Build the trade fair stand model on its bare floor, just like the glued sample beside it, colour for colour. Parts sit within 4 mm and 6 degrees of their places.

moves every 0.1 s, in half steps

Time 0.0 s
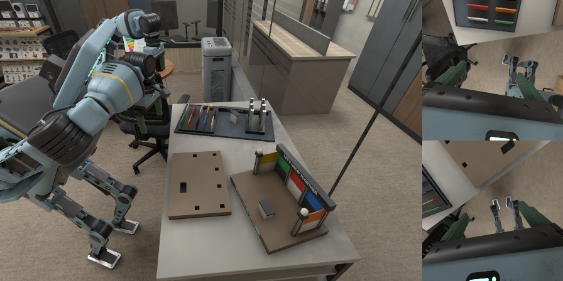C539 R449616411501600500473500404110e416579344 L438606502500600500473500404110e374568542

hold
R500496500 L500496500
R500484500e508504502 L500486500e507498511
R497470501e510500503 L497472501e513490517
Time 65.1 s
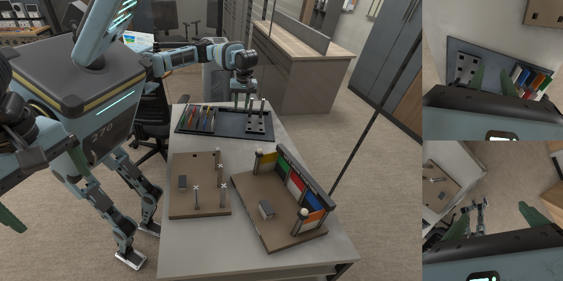C539 R436580302501600500459500409110e372561279 L538630465499600501400499506035e493586525

L545504592501506498500
L545504592501506498500
L544506594500506500500
L545508592500506500500
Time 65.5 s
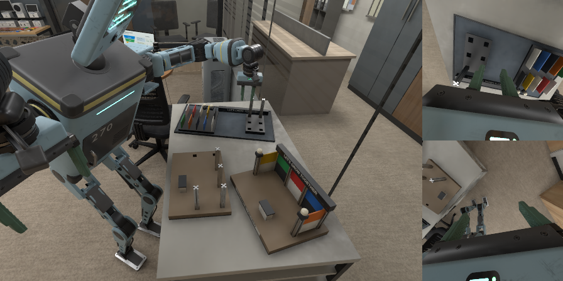C539 R436580302501600500459500409110e372561279 L547631485499600500401499510035e487587531

L542512589501506498500
L541514583501504498500
L535516570501504498500e494496506
L526518553
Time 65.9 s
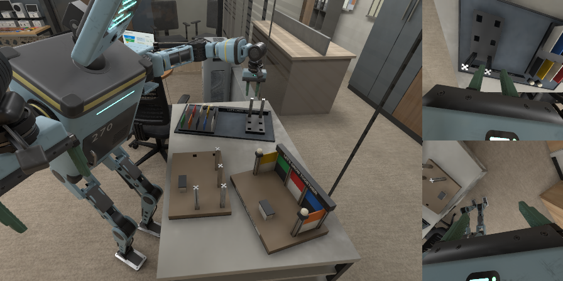C539 R436580302501600500459500409110e372561279 L555634502499600501401499514035e485587533

L517516534500502500500
L509518520
L505510508
L501504503501500498500
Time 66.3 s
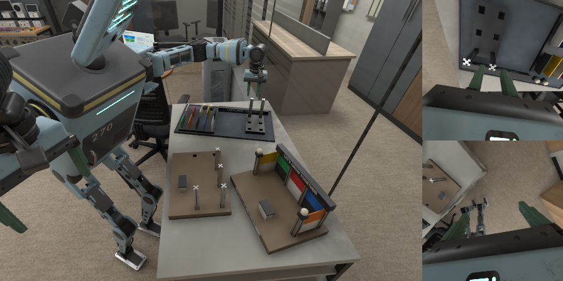C539 R436580302501600500459500409110e372561279 L557637506499600501401499514035e485588533

L500500500
hold
L500502500
L500514500
L500530500
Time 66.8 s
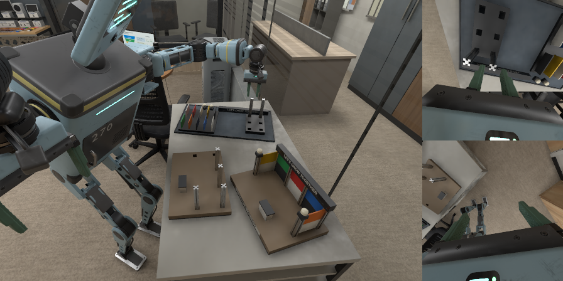C539 R436580302501600500459500409110e372561279 L557638506499600501401499514035e485588533

L500546500
L500554500
L500546500
L500530500
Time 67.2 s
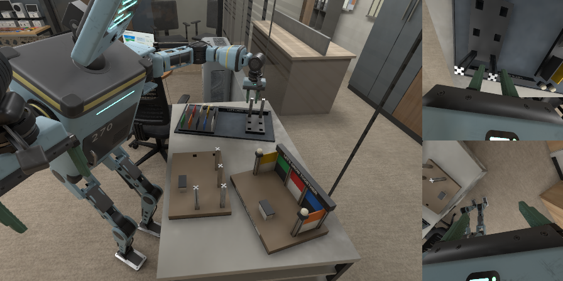C539 R436580302501600500459500409110e372561279 L557648506499600501401499514035e485590533

L500514500
hold
hold
L500500500500500500465
hold
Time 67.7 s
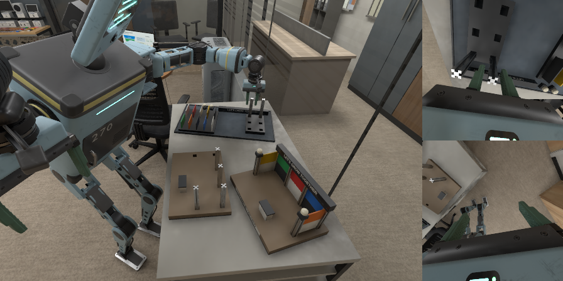C539 R436580302501600500459500409110e372561279 L557650506499600501401499514034e485591533

hold
hold
hold
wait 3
L500484500
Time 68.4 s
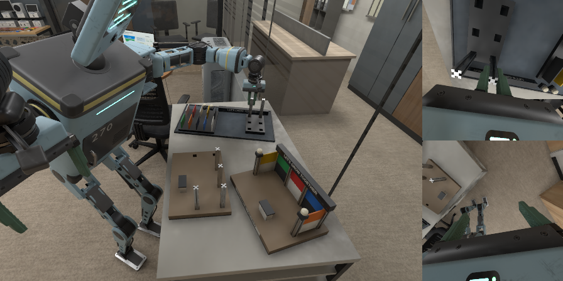C539 R436580302501600500459500409110e372561279 L557650506499600501401499514016e485591533

L499470497
L495462492
L486464485
L469468467499498502500
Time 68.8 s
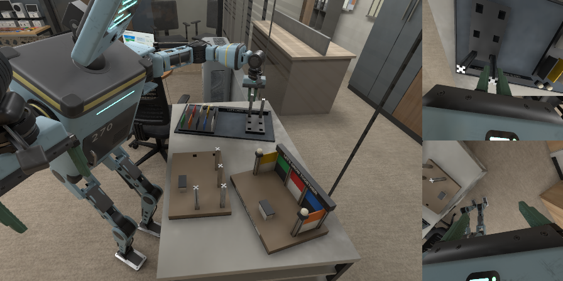C539 R436580302501600500459500409110e372561279 L556643504500600501401500514016e484589534

L452476448499496502500
L440482433500494500500
L432484426500494500500
L428488422499494502500
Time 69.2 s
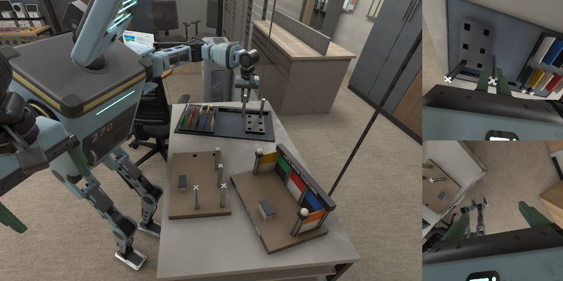C539 R436580302501600500459500409110e372561279 L544639491500600501401500511016e481589537

L429492420499494502500e503490499
L429494420501494503500e510490492
L429494420499492502500
L429496420499492502500
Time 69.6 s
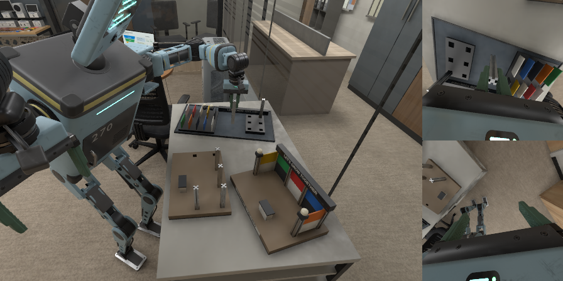C539 R436580302501600500459500409110e372561279 L528637474500600501400500505016e483587536

L429498420499494502500
L429500420499494502500
L428500422500494500500
L428502422500494500500
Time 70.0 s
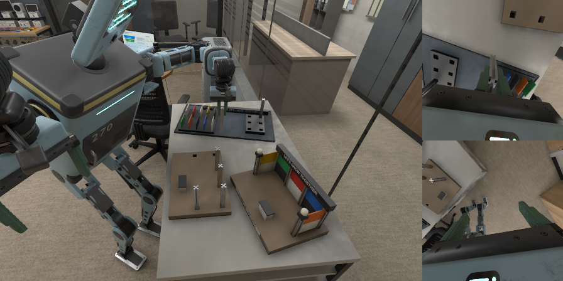C539 R436580302501600500459500409110e372561279 L513637456500600501400500501016e489588530

L431504421499494502500
L431506421499494502500e546498439
L431506421500494500500e549498431
L433510425500494500500e547500423
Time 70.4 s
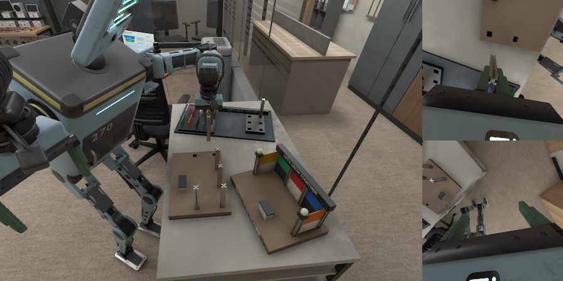C539 R436580302501600500459500409110e372561279 L498638439500600501400500496016e499588516

L437514430499494502500
L447514440499496502500
L458518454500496500500
L472518469
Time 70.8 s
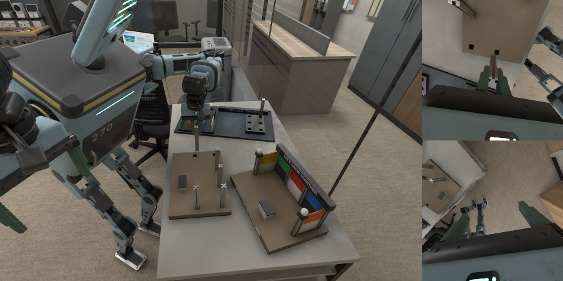C539 R436580302501600500459500409110e372561279 L486641426500600501400500492016e506590501

L484516483
L494510494
L498504499
hold
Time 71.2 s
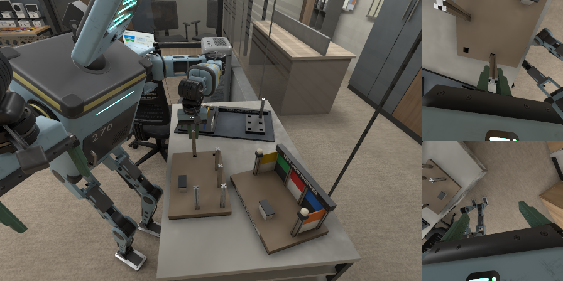C539 R436580302501600500459500409110e372561279 L484643424500600501400500492016e507591498

hold
L502504501
L502510501497498501500
L502512501
L499508502498500499500
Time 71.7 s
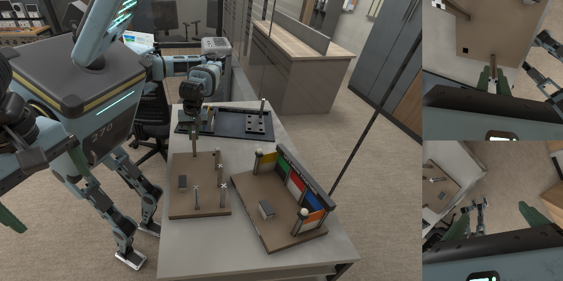C539 R436580302501600500459500409110e372561279 L484645424499600499400499491016e507592499

L500508500
L500510500
L500514500
L500516500
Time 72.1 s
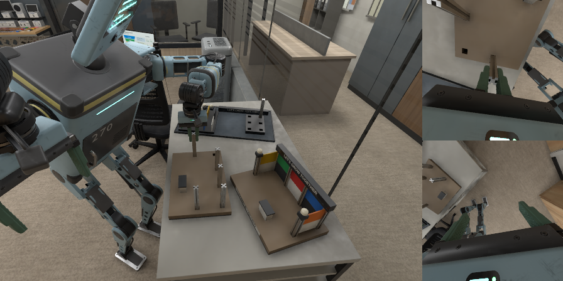C539 R436580302501600500459500409110e372561279 L484647424500600499400500492016e507594499

L500516500
L500514500
L500510500
hold
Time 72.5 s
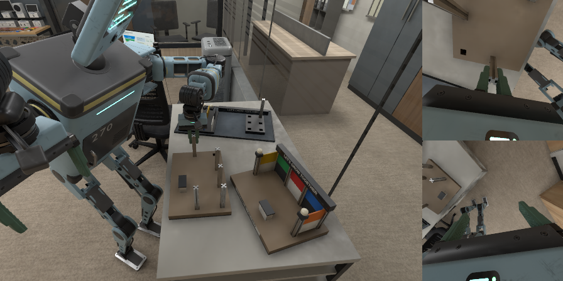C539 R436580302501600500459500409110e372561279 L484650424500600499400500492016e507595499

hold
hold
L500504500500500500516
hold
hold
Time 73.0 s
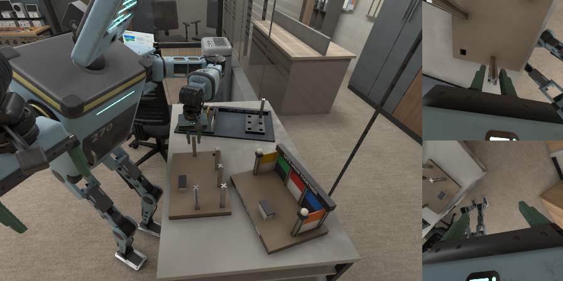C539 R436580302501600500459500409110e372561279 L484650424500600499400500492031e507595499

hold
L500492500
L500478500
L502462501
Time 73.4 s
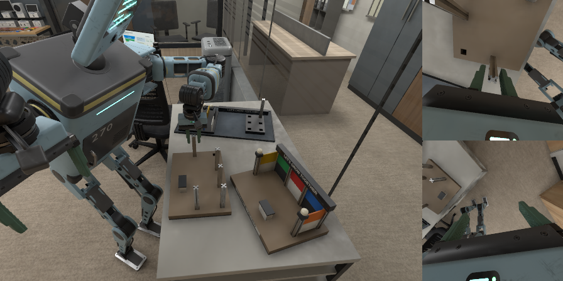C539 R436580302501600500459500409110e372561279 L484648424500600499400500492032e507594499

L502450501e502466501
L510448511500502500503
L528454526
L550462544502502501500
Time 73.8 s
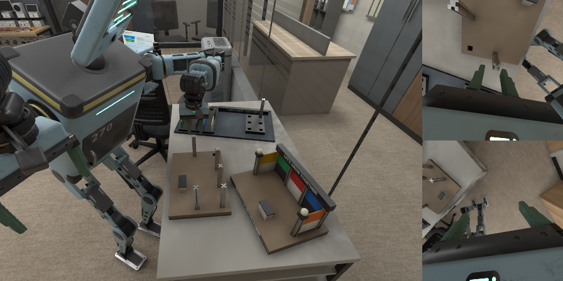C539 R436580302501600500459500409110e372561279 L487638427500600499400500492035e506588503

L565470558502504501500
L574476568500506500500
L576482572500506500500
L579486571500506500500
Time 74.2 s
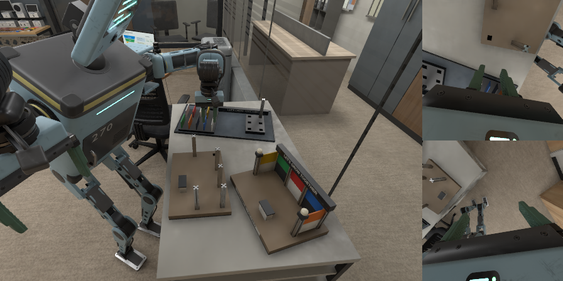C539 R436580302501600500459500409110e372561279 L502632441500600499400500496035e498587518

L579490571500506500500
L579492571501506498500e466496545
L580494572501506498500e471494536
L580494572501506498500e477496526
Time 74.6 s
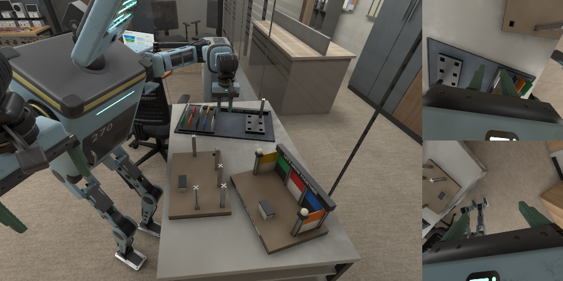C539 R436580302501600500459500409110e372562279 L517631454499600500400499500035e490586528

L579496571500506500500e481500519
L579496571501506498500
L580502572501506498500
L580504572503506499500
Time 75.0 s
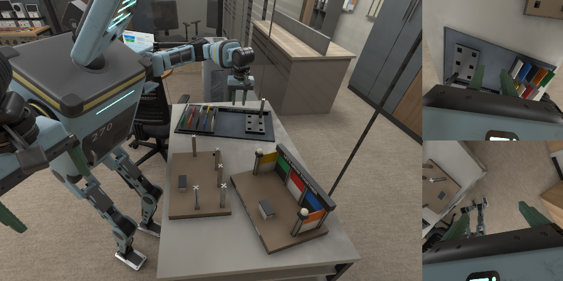C539 R436580302501600500459500409110e372561279 L537630472499600500400499505035e488586531

L580504572501506498500
L581504570501506498500
L581506570501506498500
L578510568501506498500e520496479
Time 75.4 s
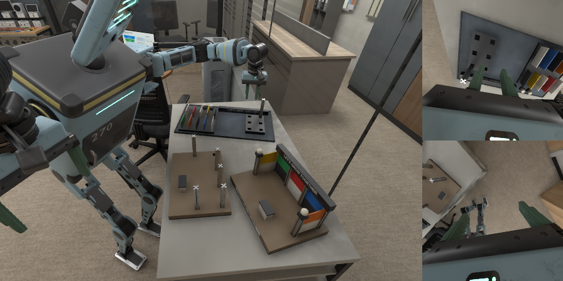C539 R436580302501600500459500409110e372561279 L554631488499600500400499510035e490587529

L576514567501506498500e526494472
L569514560501506498500
L557516549
L543520533502502497500
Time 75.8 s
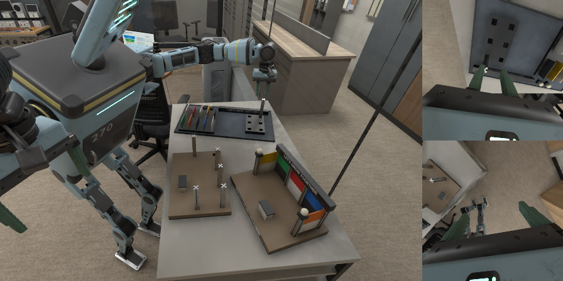C539 R436580302501600500459500409110e372561279 L568634501498600500401498513035e495587523

L526520518502502497500
L514516508
hold
hold
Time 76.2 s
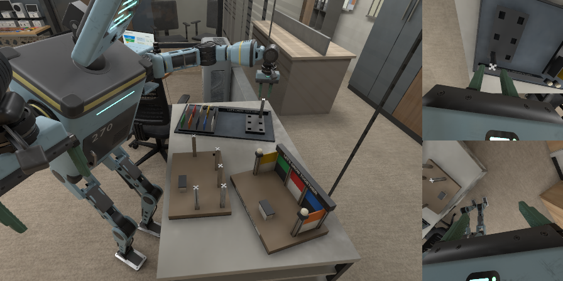C539 R436580302501600500459500409110e372561279 L572637504500600500401500514035e496588520

hold
hold
L500514500502500501500
L500532500
